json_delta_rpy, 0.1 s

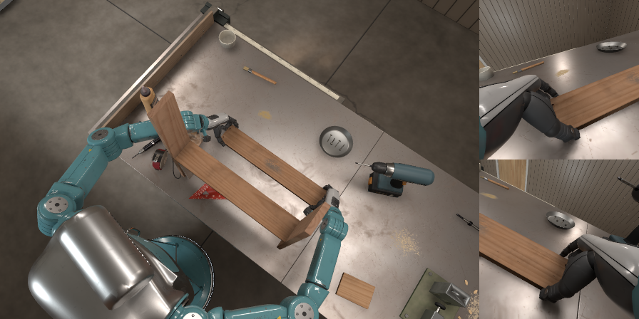R 646 -337 15, 1 34 -94, 100 0 1, 51, tips 16 1 124, 15 89 125, 6 44 72. L 645 79 14, 1 -50 -86, -100 0 -1, 51, tips 18 -1 125, 15 -89 126, 6 -44 71. Camera 256 -249 1331, 24 17 -96, 60 -80 1

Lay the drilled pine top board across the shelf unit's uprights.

{"right": {"position": {"x": 0.3, "y": 0.0, "z": 1.4}, "grip": 0.37, "middle": {"middle_x": 0.0, "middle_y": 0.0, "middle_z": -1.1}}, "left": {"position": {"x": -0.1, "y": 0.4, "z": 1.3}, "grip": 0.37}}
